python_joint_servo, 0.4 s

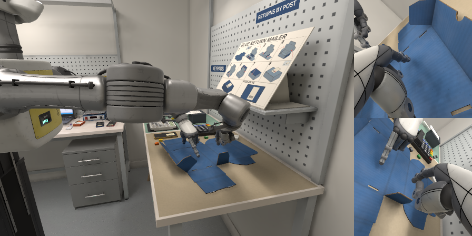R joints 81 44 -82 72 117 -42 -58, 789 -118 96, 26 2 -97, 8 100 4, 0, tips 27 85 102, 31 118 131, 5 44 70, -11 40 64. L joints 48 36 -48 96 64 -59 -21, 692 72 19, 18 1 -98, -28 96 -4, 103, tips 6 32 122, 27 -131 126, 6 -43 69, -11 -41 63. Torso joints 727. Base. Camera 453 -728 425, 20 94 -28, 98 -21 -2
right.servo_j([1.418, 0.771, -1.426, 1.265, 2.037, -0.742, -1.015])
right.gripper.move(0.000)
right.move_thumb(0.027, 0.085, 0.102)
right.move_index(0.031, 0.118, 0.131)
right.move_middle(0.005, 0.044, 0.070)
right.move_ring(-0.011, 0.040, 0.064)
left.servo_j([0.845, 0.630, -0.836, 1.681, 1.117, -1.037, -0.372])
left.gripper.move(0.103)
left.move_thumb(0.006, 0.032, 0.122)
left.move_index(0.027, -0.131, 0.126)
left.move_middle(0.006, -0.043, 0.069)
left.move_ring(-0.011, -0.041, 0.063)
torso.move(0.727)
base.move(0.000, 0.000, 0.000)

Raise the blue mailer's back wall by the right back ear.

right.servo_j([1.416, 0.772, -1.426, 1.266, 2.038, -0.742, -1.016])
right.move_thumb(0.027, 0.086, 0.102)
right.move_index(0.031, 0.119, 0.131)
right.move_middle(0.005, 0.043, 0.070)
left.servo_j([0.832, 0.603, -0.854, 1.641, 1.101, -1.009, -0.396])
left.gripper.move(0.104)
left.move_thumb(0.007, 0.032, 0.122)
left.move_index(0.027, -0.139, 0.121)
left.move_middle(0.006, -0.044, 0.070)
